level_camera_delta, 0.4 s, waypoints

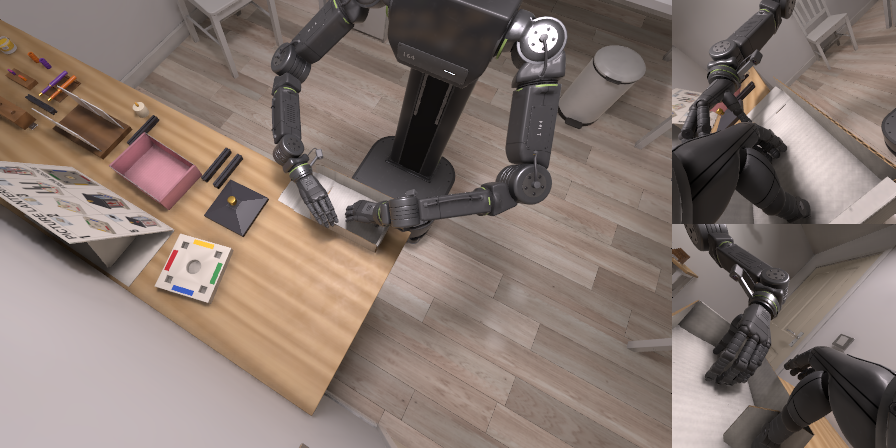R -39 879 388, 31 80 -52, 41 -60 -68, 81, tips 13 -10 103, 18 89 104, 3 90 106, -11 90 102, -24 87 86. L 69 920 390, -1 100 0, 87 1 -50, 62, tips 12 -2 105, 18 -76 105, 3 -76 105, -10 -77 102, -23 -78 90. Base. Camera 1734, -2 93 38, 100 2 0

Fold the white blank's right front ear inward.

R453473550494506495500t500500500i500500500m500499500r500500500l500501499 L501507500500500499501t502499500i499500500m500496501r500500500l500500500 B500500500
